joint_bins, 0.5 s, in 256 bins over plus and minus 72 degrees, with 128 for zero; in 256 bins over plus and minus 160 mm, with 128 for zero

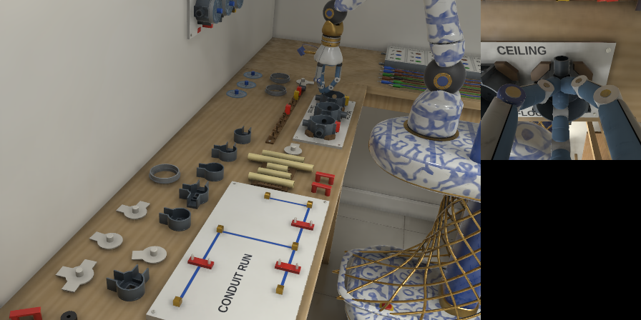R joints 9 13 -11 123 4 45 98, 405 -117 66, 1 1 -100, -51 -86 -1, 0, tips 0 -7 146, 6 3 146, -6 3 146. Torso joints 489. Base. Camera 255 1476 655, 22 -84 -49, -96 -28 5

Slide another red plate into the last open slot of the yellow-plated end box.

128 127 128 127 128 130 128 52 128 119 129 138 134 130 119 134 130 128 128 128 128
